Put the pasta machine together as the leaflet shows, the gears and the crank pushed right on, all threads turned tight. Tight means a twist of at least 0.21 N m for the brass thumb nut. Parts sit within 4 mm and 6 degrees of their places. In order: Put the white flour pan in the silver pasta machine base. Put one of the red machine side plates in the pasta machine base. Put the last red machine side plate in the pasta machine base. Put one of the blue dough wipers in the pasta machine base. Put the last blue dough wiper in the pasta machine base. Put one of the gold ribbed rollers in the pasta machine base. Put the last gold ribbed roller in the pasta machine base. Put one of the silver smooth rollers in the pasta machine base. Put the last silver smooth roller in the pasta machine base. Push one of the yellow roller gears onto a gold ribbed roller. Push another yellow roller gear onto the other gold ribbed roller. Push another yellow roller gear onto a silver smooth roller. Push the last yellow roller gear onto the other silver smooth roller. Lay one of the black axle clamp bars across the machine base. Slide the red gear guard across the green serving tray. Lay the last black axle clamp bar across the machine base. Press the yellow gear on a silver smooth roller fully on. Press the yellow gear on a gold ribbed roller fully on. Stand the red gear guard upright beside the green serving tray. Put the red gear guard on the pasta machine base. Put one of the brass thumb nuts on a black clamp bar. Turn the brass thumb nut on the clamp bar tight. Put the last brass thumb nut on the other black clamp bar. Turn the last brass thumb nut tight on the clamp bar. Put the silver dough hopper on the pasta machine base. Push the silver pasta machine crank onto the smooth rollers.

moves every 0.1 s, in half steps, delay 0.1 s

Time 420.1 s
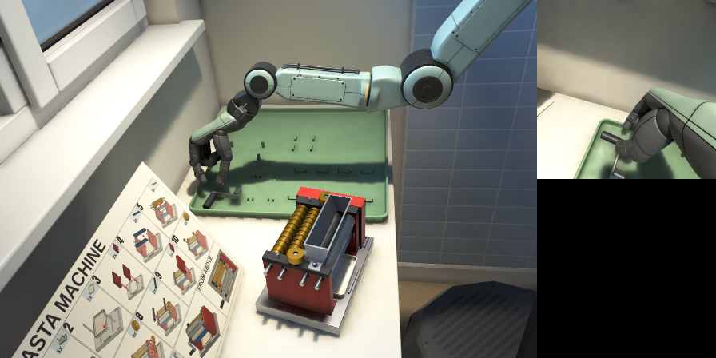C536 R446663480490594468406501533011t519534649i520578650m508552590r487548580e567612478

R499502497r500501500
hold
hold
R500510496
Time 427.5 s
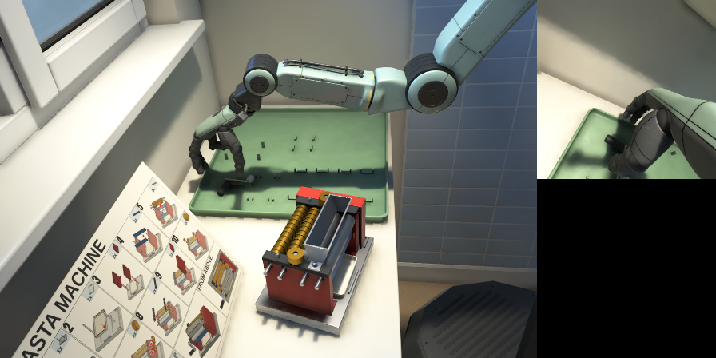C536 R450660485498600494406500535075t520508649i531602650m508601650r487548580e567613475

R497512490510496496500t500510500i500489500m500489500
R499510497t500510500i500489500m500489500
R500508500t500510500i500489500m500489500
Rt500510500i500489500m500489500
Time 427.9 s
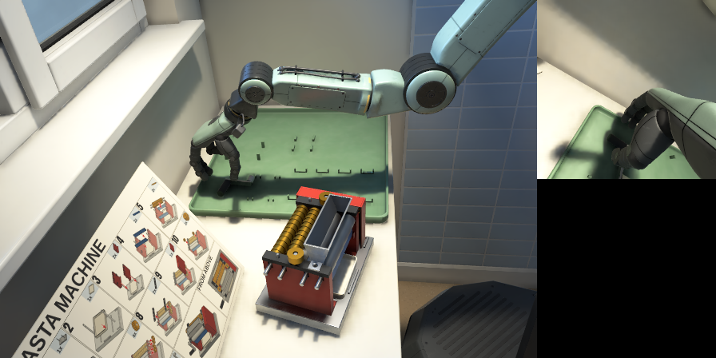C536 R450662483501600501406500533048t520520649i531588650m508587650r487548580e565612472

Rt500510500i500495500m500495500
Rt500510500i500495500m500496500
Rt500506498i500495499m500495498r500500499
Rt500500499i500498500m500498500r500500501
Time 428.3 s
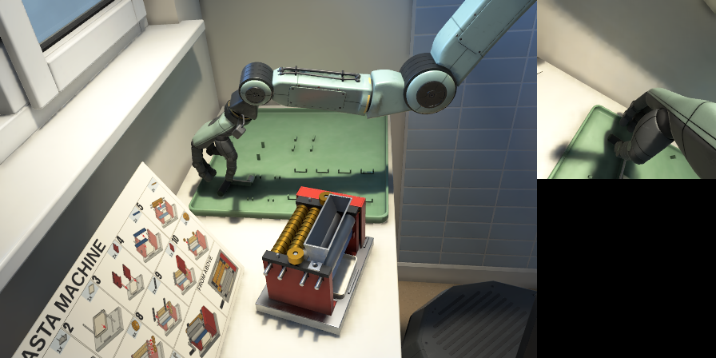C536 R450662483501600500406500533028t520532649i531579650m508579650r487548580e565612472

Rt500501500i500499500r500500501
Rt501508499i500497499m500497499r500500499
R500502500t500499501i501500500m500501500r500500499
R502512501t500500501i500501500
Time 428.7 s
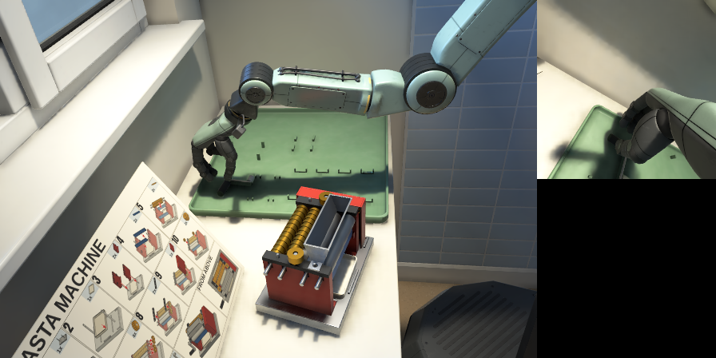C536 R450662483501600500406500533020t520537648i531576649m508575649r487548579e565612472

R502524501r500500501
R502540501500498500500
R502548501499496502500t500502500i500499500m500499500
R502538501t500506499i500496500m500495500
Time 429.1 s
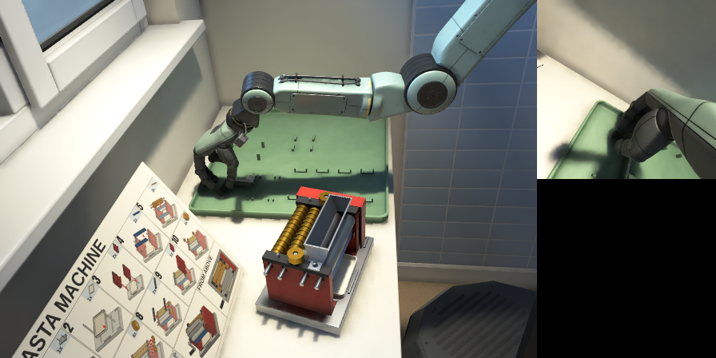C536 R450669483501600500405501532024t520535649i531578650m508578650r487548580e566612472

R502520501t500506499
R500506500500500500500t500505500i500496500m500495500
Rt500504500i500496500m500495500
Rt500499500i500496500m500501500
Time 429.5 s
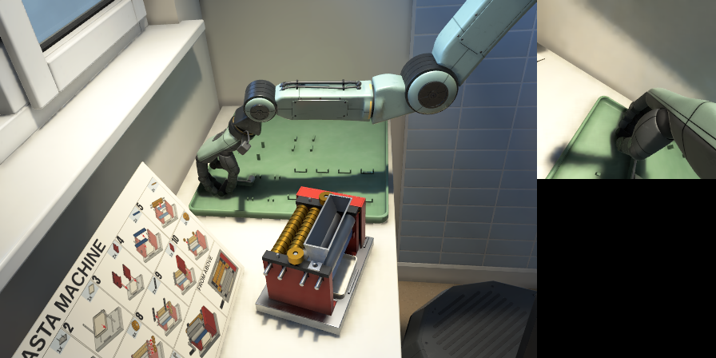C536 R450673483500600500405500531015t520539649i531574650m508573650r487548580e566612473

Rt500506498i500498499m500497498
Rt502519494i499493497m500491496r500500497
Rt503532488i498487495m499486494r500500496
R502498501t504535485i497485494m499484493
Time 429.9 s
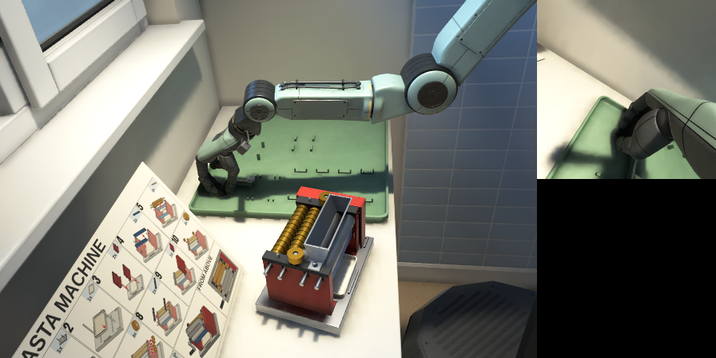C536 R450673483500600500405500531012t520540648i531572649m508572649r487548578e566612473

R502490501r500500496
R500472500t504533486i497484494
R500456500r500500497
R500456500r500501497
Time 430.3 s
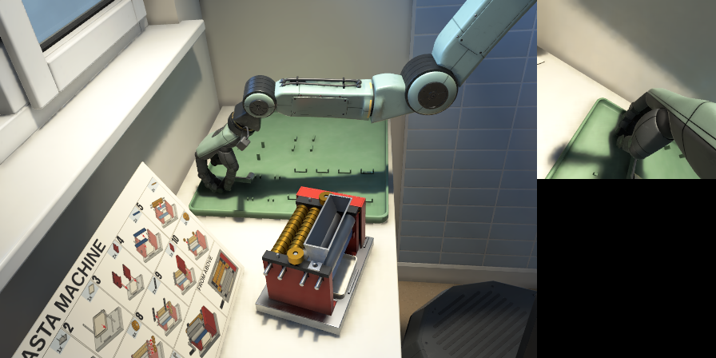C536 R450667483500600500405500531011t520542648i530572649m508572650r487548573e567613473

R500468500
R498484499r500501497
R500496500
Rr500501497
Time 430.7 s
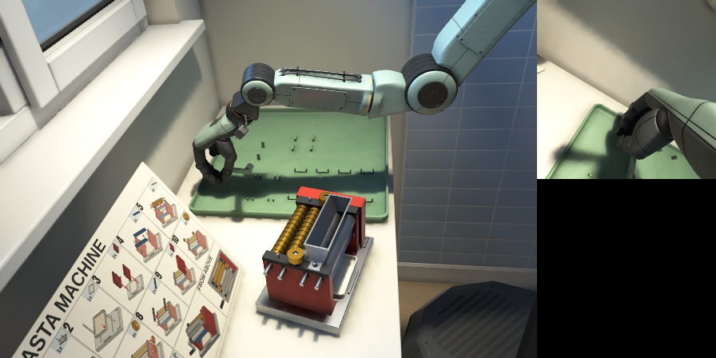C536 R450663483500600500405500531011t520542648i530572649m508572650r487549570e566612473

hold
R501498498
R503492488m499483492r500502499
R505484472499500497500
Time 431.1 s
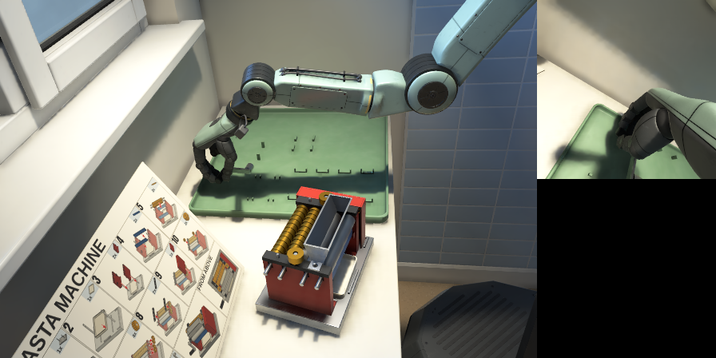C536 R451663483500600500405500531011t520542648i530572649m508572650r487550568e566612473

R513472447
R519458423500502496500
R522448403499502493500
R524442395497502492500
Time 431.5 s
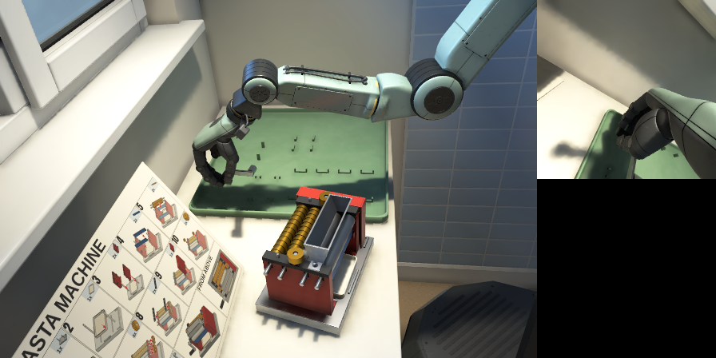C536 R455654466503600499405503532011t520542648i531572649m509572650r487552567e567613466

R524442393497502492500
R524442393499502493500
R523440391497504492500
R525442391497504492500
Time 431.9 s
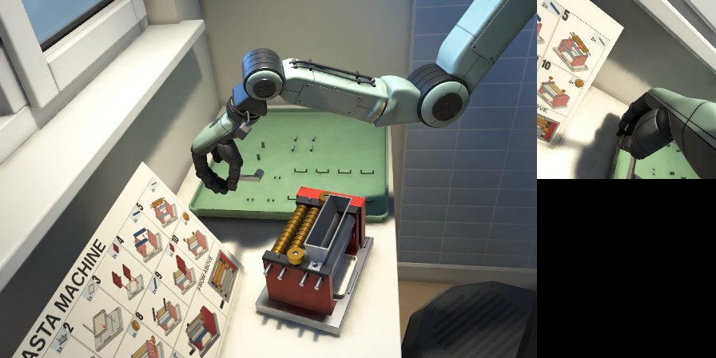C536 R460643446507600497406508534011t520542648i531572649m509572650r487552567e566612459

R526448390497502492500
R524456389497502490500
R526468385497502490500
R526480383497502492500
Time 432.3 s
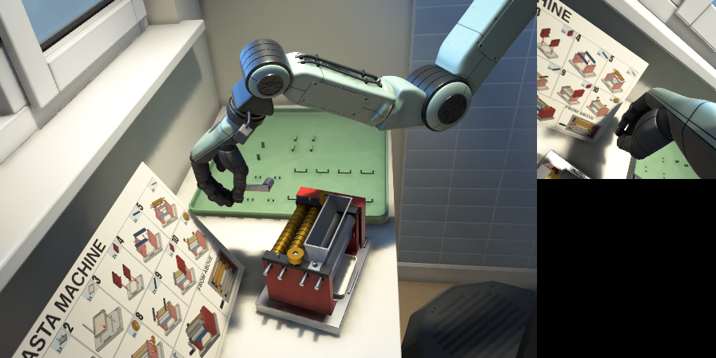C536 R466632421513599495408513536011t520542648i531572649m509572650r487552567e562607447

R527488381497502492500
R527494381497502492500
R528498384497502492500
R527504386497502492500
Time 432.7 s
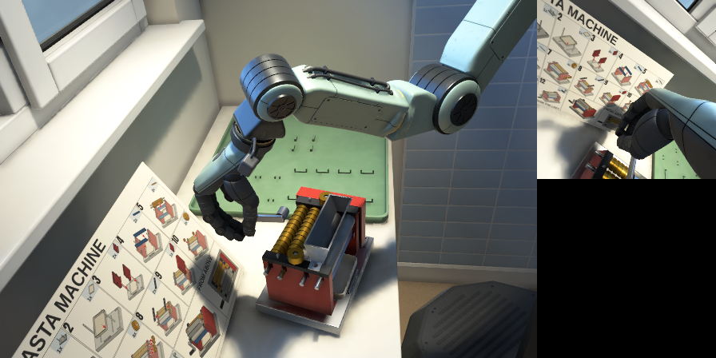C536 R472631394518598493409519537011t520542648i531572649m509572650r487552567e561600434

R524524393496502494500
R524546406498502495500
R520570430497502497500
R515580454496502498500
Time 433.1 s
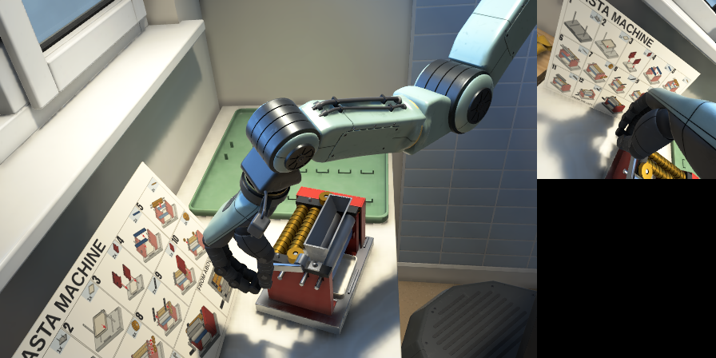C536 R478638372523597492411524538011t520542648i531572649m509572650r487552567e560593421

R512570481
R510548502498500499500
R508524512
R505508513
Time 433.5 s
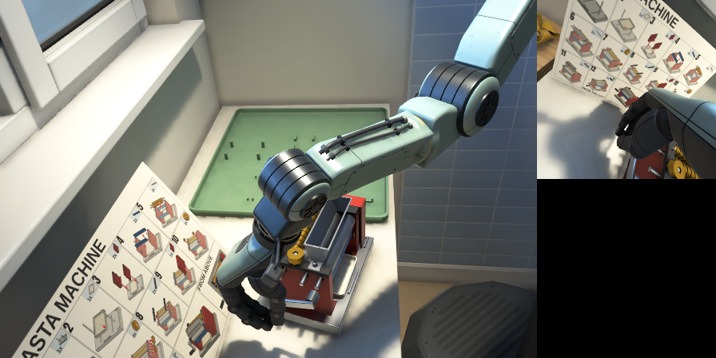C536 R481652368524597491412526539011t520542648i531572649m509572650r487552567e562593420

hold
R500500504
hold
hold
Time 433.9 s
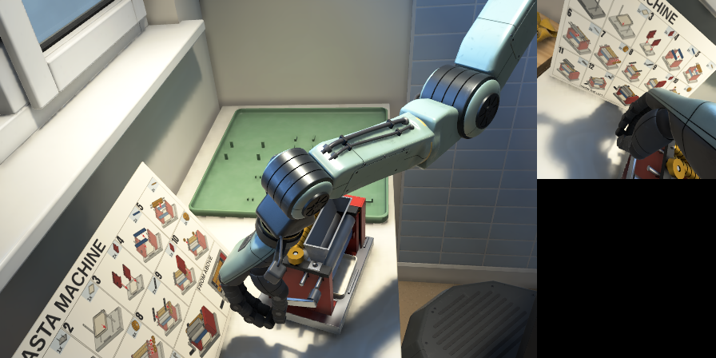C536 R481652370524597490411526539011t520542648i531572649m509572650r487552567e563595421

hold
R502498501
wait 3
R501498503
R500498504502502501500
R500498506
R500498504
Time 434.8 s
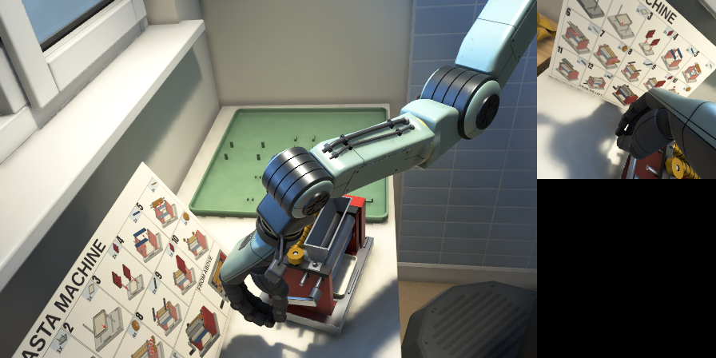C536 R481652370524597491412525539011t520542648i531572649m509572650r487552567e564596421

R501498503
hold
hold
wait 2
R501498503503498499500
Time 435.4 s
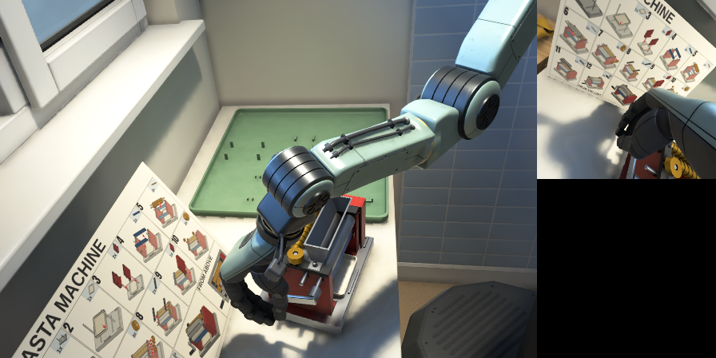C536 R481652371523597491412525540011t520542648i531572649m509572650r487552567e564596421

hold
R502500505
R503500508
R503500508
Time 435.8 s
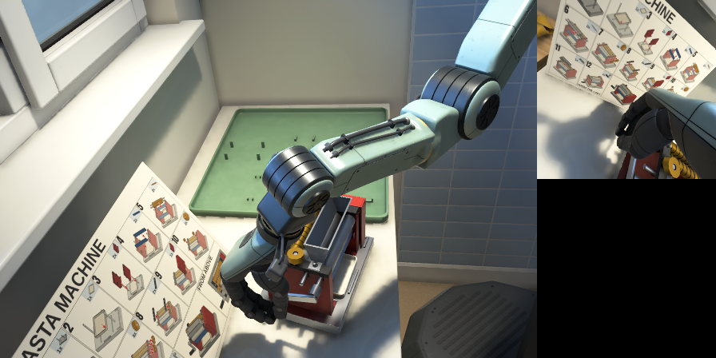C536 R482652372524597492411525539011t520542648i531572649m509572650r487552567e564596421

R502498505
hold
hold
hold
R502498505
